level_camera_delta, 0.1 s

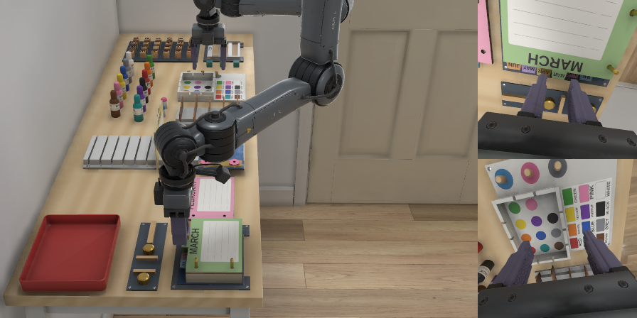R -85 781 1765, 0 100 -4, 100 0 -1, 75. L -113 810 1000, 0 100 0, -1 0 -100, 33. Base. Camera 872, 0 54 84, 100 -1 0

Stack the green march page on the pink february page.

R500500500 L499506500500500500500
